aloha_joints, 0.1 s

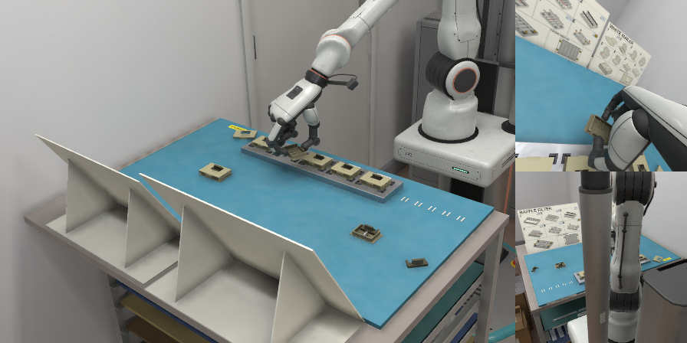R joints 31 -5 133 16 16 -29, 503 -216 84, 3 -1 -100, 92 -40 3, 23, tips 24 36 155, 24 97 156, 9 64 89, -14 61 79, -31 60 72. Torso joints 427. Base. Camera 1662 766 904, -62 -60 -50, -66 74 -7
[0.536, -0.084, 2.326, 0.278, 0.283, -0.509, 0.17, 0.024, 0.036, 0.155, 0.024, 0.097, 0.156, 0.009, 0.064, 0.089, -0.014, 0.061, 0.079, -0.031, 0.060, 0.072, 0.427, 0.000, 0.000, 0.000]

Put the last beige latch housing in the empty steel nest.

[0.617, -0.071, 2.314, 0.552, 0.353, -0.933, 0.06, 0.024, 0.041, 0.153, 0.025, 0.092, 0.155, 0.009, 0.064, 0.089, -0.014, 0.062, 0.079, -0.031, 0.060, 0.072, 0.427, 0.000, 0.000, 0.000]
